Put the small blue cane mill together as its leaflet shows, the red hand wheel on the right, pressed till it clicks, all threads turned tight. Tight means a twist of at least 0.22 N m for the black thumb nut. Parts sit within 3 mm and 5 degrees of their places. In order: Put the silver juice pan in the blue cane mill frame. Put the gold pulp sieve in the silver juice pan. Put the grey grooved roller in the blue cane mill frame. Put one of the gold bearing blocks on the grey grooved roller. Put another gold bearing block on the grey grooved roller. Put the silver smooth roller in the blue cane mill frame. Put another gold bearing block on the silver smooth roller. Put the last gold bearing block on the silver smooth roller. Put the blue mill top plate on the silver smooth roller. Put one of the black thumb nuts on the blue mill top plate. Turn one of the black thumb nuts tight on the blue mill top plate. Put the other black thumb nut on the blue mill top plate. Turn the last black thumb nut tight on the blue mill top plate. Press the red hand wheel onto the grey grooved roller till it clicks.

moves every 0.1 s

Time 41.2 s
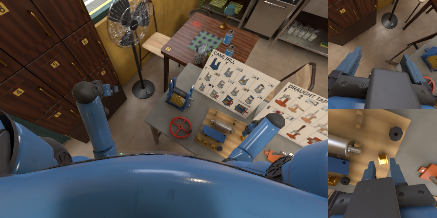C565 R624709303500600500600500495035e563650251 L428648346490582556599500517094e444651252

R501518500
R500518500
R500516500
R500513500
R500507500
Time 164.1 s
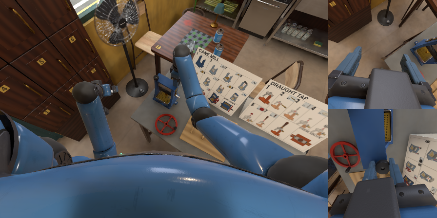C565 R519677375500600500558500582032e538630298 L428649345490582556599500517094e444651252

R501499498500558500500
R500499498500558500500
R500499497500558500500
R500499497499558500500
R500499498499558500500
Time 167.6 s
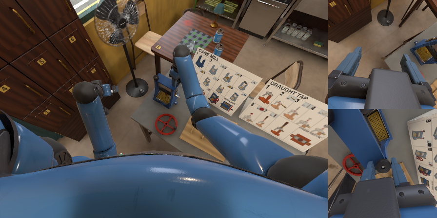C565 R519677375500600500570500571040e538630298 L428648346490582556599500517094e444651252

R500499500500442500500
R500499500500442500500
R500500500500443500500
R500500500500443500500
R500499500500442500500
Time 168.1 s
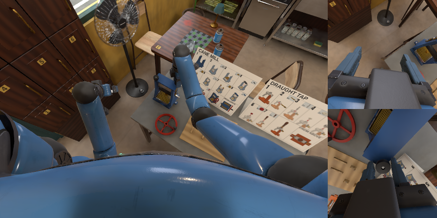C565 R519677375500600500478500598040e538630298 L428648346490582556599500517094e444651252

R500499499500442500500
R500500499500447500500
R500500500500467500500
R500500500500489500485
hold
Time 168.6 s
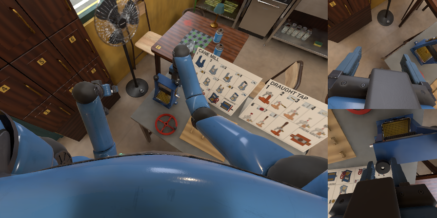C565 R519677375500600500418500557040e538630298 L428648346490582556599500517094e444651252

hold
hold
hold
hold
hold
R500499500500500500490
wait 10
R500498499500523500500
R500498499500546500500
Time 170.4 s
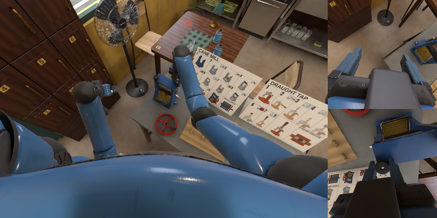C565 R519677375500600500427500569032e538630298 L428648346490582556599500517094e444651252

R501498499500553500500
R501498499500553500500
R501498499500554500500
R501498499500554500500
R501498498500553500500
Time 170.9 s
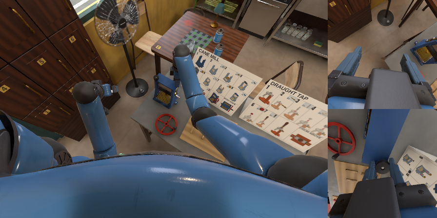C565 R519677375500600500521500598032e538630298 L428649346490582556599500517094e444651252

R501498498500554500500
R501498497500554500500
R501498497500554500500
R500498498499553500500
R500498498499553500500
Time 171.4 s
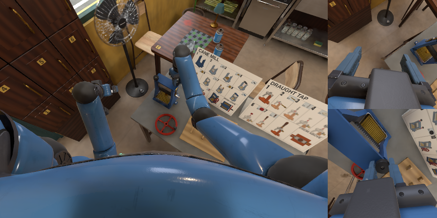C565 R519677375500600500595500532031e538630297 L428648346490582556599500517094e444651252

R500498498499554500500
R500498498499554500500
R500498498500553500500
R500498498500553500500
R499498498500554500500
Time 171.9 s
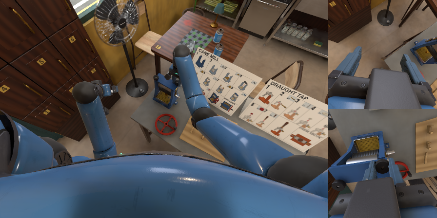C565 R520677375500600500582500443031e538630297 L428649346490582556599500517094e444651252

R499498498500554500500
R499498498500554500500
R499498498500554500500
R499498498500554500500
R499498498500550500500
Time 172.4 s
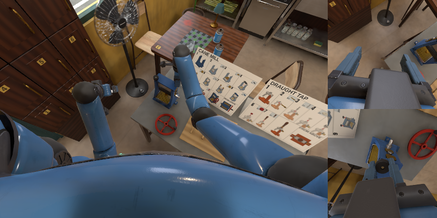C565 R519677375500600500483500402031e538630298 L428648346490582556599500517094e444651252

R499498498500531500500
R500498498500512500500
hold
hold
R500498498500503500513
hold
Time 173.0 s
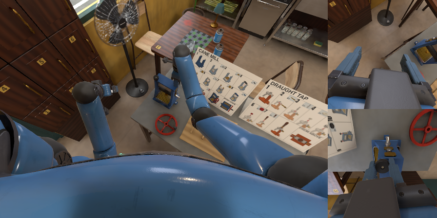C565 R519677375500600500458500409031e538630297 L428649346490582556599500517094e444651252

hold
hold
hold
hold
R500498500
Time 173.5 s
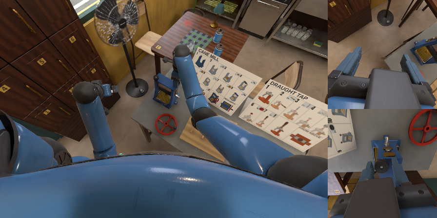C565 R520676375500600500456500410044e538630298 L428648346490582556599500517094e444651252

R500488500
R500475500501500501500
R499460500508499503500
R499453496515497504500
R495466483516487502500
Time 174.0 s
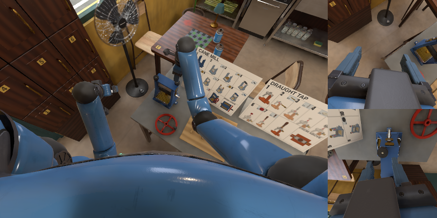C565 R519658373496599515460512409044e539633295 L428649346490582556599500517094e444651252

R491488470512476499500
R488516465502471496500
R487538464493470493500
R487547465489470493500
R488547465488470493500
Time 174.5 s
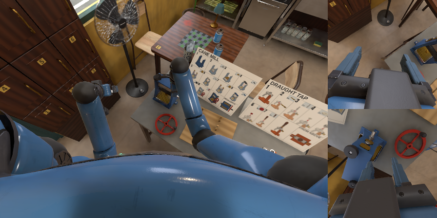C565 R512673354497600508515508402044e539642279 L428648346490582556599500517094e444651252

R488547465491470495500
R488546464494471497500
R489545463497471499500
R489545464500471500500
R489543467500472500500
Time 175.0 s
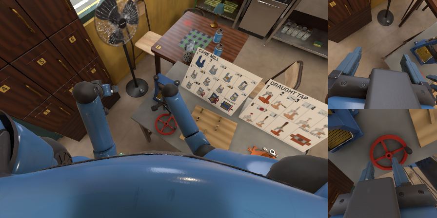C565 R506697336500600500562500422044e540647265 L428648346490582556599500517094e444651252

R490539471500475500500
R493530480500484501500
R497521489500492501500
R499511496500496500500
hold
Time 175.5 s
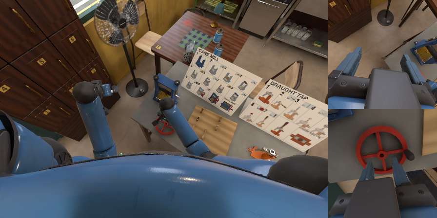C565 R502712327500600500582500442044e542649257 L428648346490582556599500517094e444651252

hold
hold
R500508500
R500516500
R500520500
R500520500
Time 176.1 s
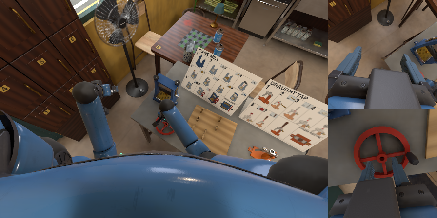C565 R502718327500600500582500442044e542649258 L428648346490582556599500517094e444651252

R500518500
R500515500
R500508500
hold
hold
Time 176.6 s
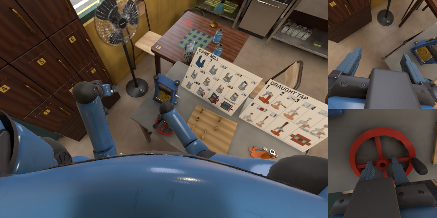C565 R502724327500600500582500442044e541649259 L428648346490582556599500517094e444651252

R500500500500500500460
R500500500500500500460
R500500500500500500460
hold
R500499499500500500460
R500499500500500500472
R500499500
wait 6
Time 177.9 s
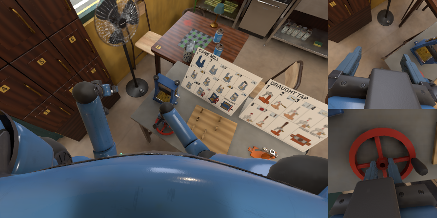C565 R502724327500600500582500442028e541649259 L428648346490582556599500517094e444651252

R502488500501500502500
R506476502503500505500
R518474505509500514500
R530476508515500523500
R536480510519500528500
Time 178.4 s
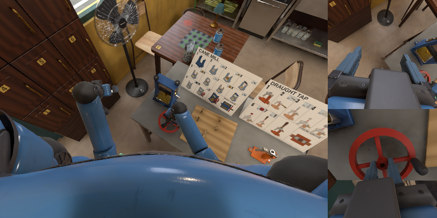C565 R510714329479597513579525444028e550651246 L428649346490582556599500517094e444651252

R536484513521500530500
R531485519522501531500
R525483527522501531500
R517483535521500531500
R511482541521500530500
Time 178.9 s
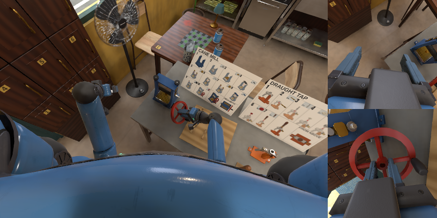C565 R526705342431555547545583468028e551651239 L428648346490582556599500517094e444651252

R507483540519501527500
R505484536516501523500
R504486531514500520500
R503490525511500516500
R502494517508500511500
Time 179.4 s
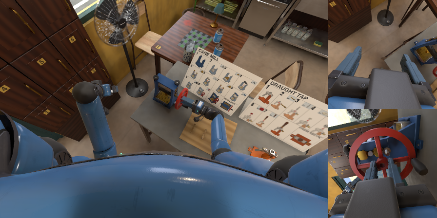C565 R529698360418506557505600496028e558648264 L428648346490582556599500517094e444651252

R500497507504500506500
R499499501
hold
hold
hold
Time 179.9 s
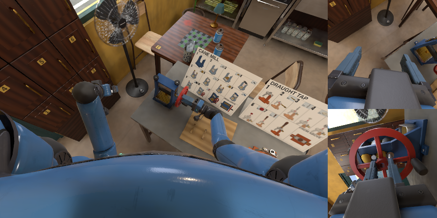C565 R529697362418500557500600500028e560647269 L428648346490582556599500517094e444651252

hold
R500503500e500504499 L500504500e500504500
R500509500e500511499 L500510500e500510500
R500513500e500515499 L500514500e500515501
R500511500e500513499 L500512499e500513501
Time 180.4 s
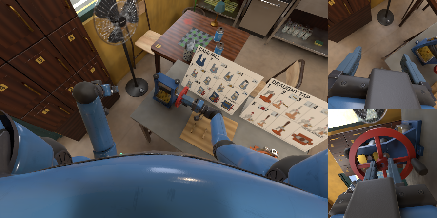C565 R529697362418500557500600500028e560646269 L428649346490582556599500517094e444651252

R500505500
hold
hold
R500499499
hold
R499499500 L500500500
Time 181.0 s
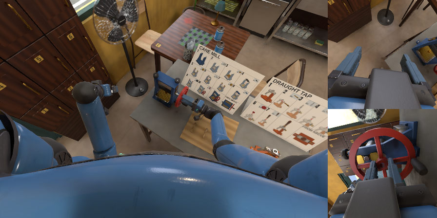C565 R529697362418500557500600500028e560646269 L428648346490582556599500517094e444651252

R496499502
R492499504
R491499505
R492499505
R492499505
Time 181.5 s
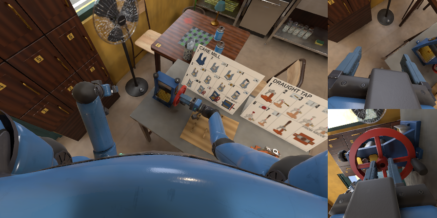C565 R526697364418500557500600500028e559646271 L428649346490582556599500517094e444651252

R493499505
R496499503
hold
hold
hold
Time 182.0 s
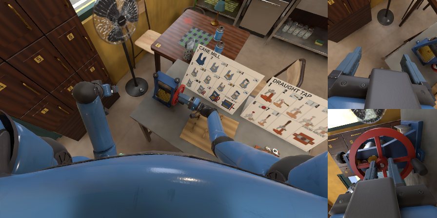C565 R524697366418500557500600500028e558645273 L428648346490582556599500517094e444651252

R494499503
R490499506
R488499508
R486499509
R487499509
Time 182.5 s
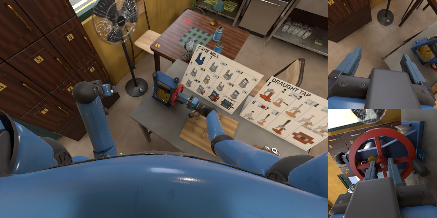C565 R521697368418500558499600500028e557645276 L427648346490582557599500517094e443651253

R489499508
R493499505
R497499502
R501499499
R503499497
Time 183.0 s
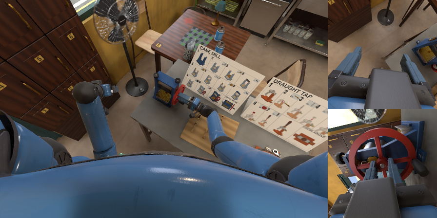C565 R524697366418500558500600500028e559645272 L428649346490582556599500517094e444651252

R503499497
hold
hold
R501500498500500500516
R500500499500500500520
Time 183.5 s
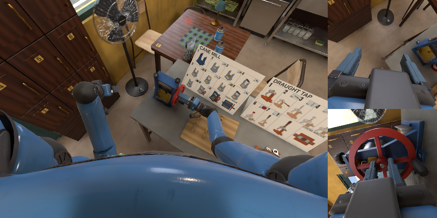C565 R523697366418500558500600500028e559645272 L428649346490582556599500517094e444651252

hold
R501500499
hold
hold
hold
R501500499
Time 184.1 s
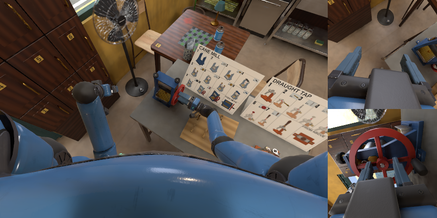C565 R523697366418500558500600500048e558645273 L428648346490582556599500517094e444651252

R509500493
R519499487
R529496481
R534491477
R532482477
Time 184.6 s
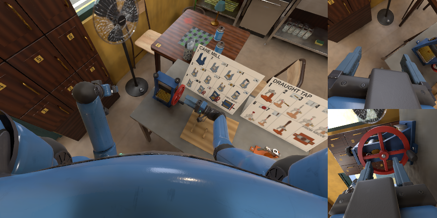C565 R535695358418500558500600500048e560648264 L428649346490582556599500517094e444651252

R526474481
R517475488
R509481494
R504489498
hold
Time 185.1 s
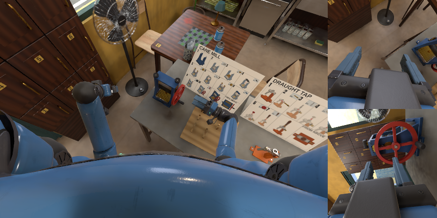C565 R544685352418500558500600500048e559650254 L428649346490582556599500517094e444651252

hold
hold
hold
hold
hold
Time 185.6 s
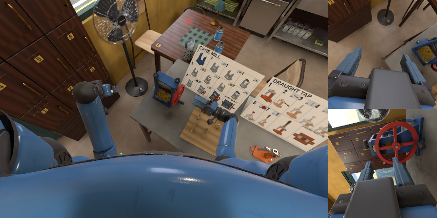C565 R544685352418500558500600500048e558650254 L428648346490582556599500517094e444651252

hold
hold
hold
hold
hold
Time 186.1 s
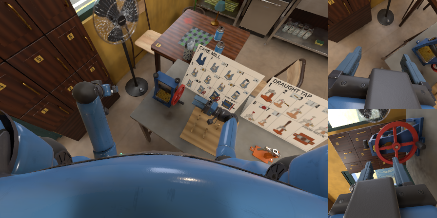C565 R544685352418500558500600500048e558650254 L428649346490582556599500517094e444651252

done
